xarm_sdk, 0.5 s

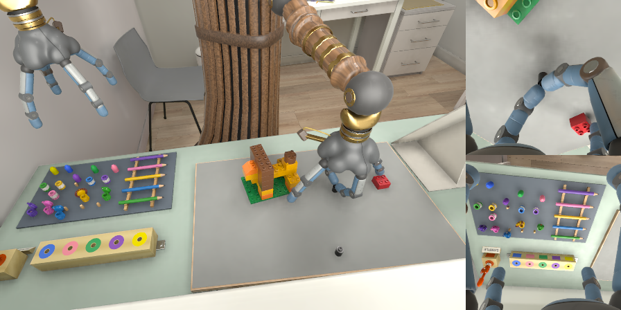R 585 -39 269, 0 0 -100, 0 100 0, 195, tips 0 -110 179, 109 0 179, 0 109 179, -109 0 179. L 336 599 39, 0 0 -100, -64 -77 0, 2, tips 0 11 163, 130 0 169, 0 -11 163, -131 0 169. Base. Camera 807 642 595, -55 -45 -71, -56 82 -9
right.set_servo_cartesian([585.5, -39.0, 269.2, -180.0, -0.1, 180.0])
right.set_gripper_position(850)
right.move_thumb(0.0, -109.6, 178.9)
right.move_index(109.4, 0.0, 179.0)
right.move_middle(0.0, 109.4, 179.0)
right.move_ring(-109.4, 0.0, 179.0)
left.set_servo_cartesian([335.6, 599.3, 38.7, -179.9, -0.3, -39.4])
left.set_gripper_position(10)
left.move_thumb(0.0, 10.8, 163.3)
left.move_index(130.2, 0.0, 169.4)
left.move_middle(0.0, -11.0, 163.5)
left.move_ring(-131.1, 0.0, 168.7)
base.move(0.0, 0.0, 0.0)

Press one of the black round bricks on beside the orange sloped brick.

right.set_servo_cartesian([585.5, -39.1, 269.2, -180.0, -0.1, 180.0])
left.set_servo_cartesian([337.8, 596.5, 91.5, -179.9, -0.3, -39.2])
left.set_gripper_position(0)
left.move_thumb(0.0, 4.3, 157.8)
left.move_index(118.5, 0.0, 176.1)
left.move_middle(-0.1, -0.4, 155.2)
left.move_ring(-118.1, 0.0, 176.0)
base.move(0.0, -0.1, 0.0)
